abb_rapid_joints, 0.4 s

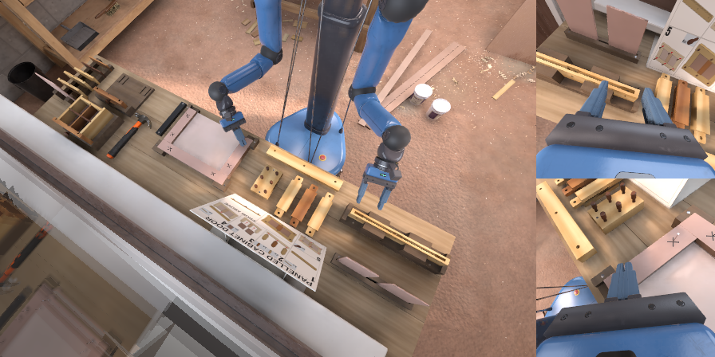R joints 9 -8 114 43 -86 114, 459 -124 834, 37 63 -68, 87 -49 2, 2. L joints 37 -8 129 19 -75 158, 470 420 928, 75 16 -64, 21 -98 0, 60. Torso joints 637. Base. Camera 797 289 1739, -26 -24 -93, -52 85 -7
T_ROB_R: MoveAbsJ [9.2,-8.1,113.9,42.9,-86.2,114.2], vmax, fine, tool0;
T_ROB_R: g_MoveTo 1.9;
T_ROB_L: MoveAbsJ [36.8,-7.5,129.1,19.2,-75.0,158.4], vmax, fine, tool0;
T_ROB_L: g_MoveTo 59.9;
Set_torso [636.5];
Set_base [0.0,0.0,0.0];

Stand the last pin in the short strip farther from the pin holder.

T_ROB_R: MoveAbsJ [9.0,-8.2,113.6,42.4,-85.8,114.0], vmax, fine, tool0;
T_ROB_R: g_MoveTo 17.9;
T_ROB_L: MoveAbsJ [36.9,-7.6,129.1,19.3,-74.9,158.4], vmax, fine, tool0;
